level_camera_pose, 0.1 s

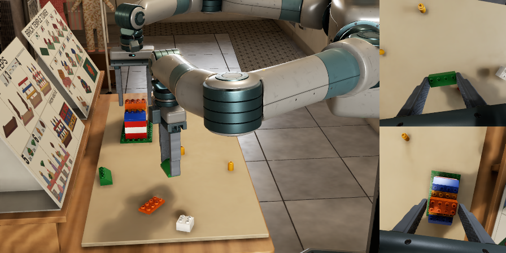R -177 595 1527, 0 100 0, -100 0 -5, 75. L -59 633 1185, 0 100 0, 35 0 -94, 62. Base. Camera 711, -1 41 91, 100 2 0
R456649632500600500400500495075 L485658546500600500535500406062 B500500500

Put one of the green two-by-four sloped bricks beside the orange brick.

R458643634500600500400500495075 L478653565500600500561500421047
